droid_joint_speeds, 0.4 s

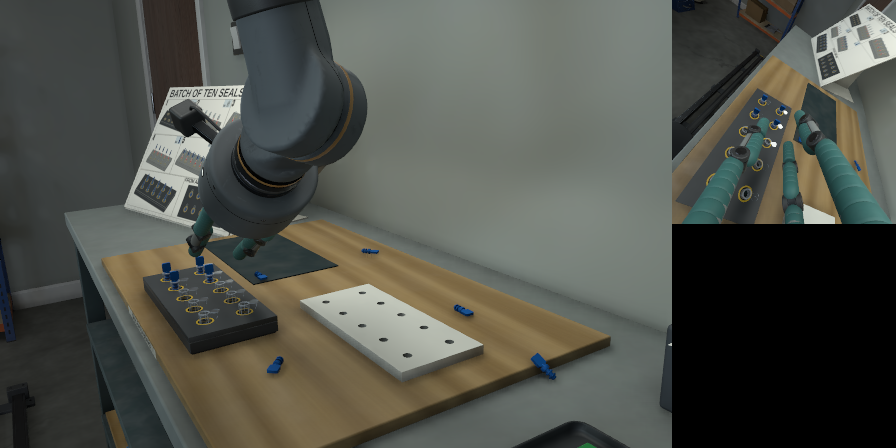R joints 66 -55 40 127 53 72 -81, 420 50 100, 1 85 -53, 27 51 82, 44. Torso joints 762. Base. Camera 223 -592 278, 47 85 -25, 87 -49 -4

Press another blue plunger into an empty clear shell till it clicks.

[-0.77, -0.07, -0.77, 0.29, 0.05, -1.12, 1.96, 0.65, 0.000, 0.000, 0.000, 0.000]
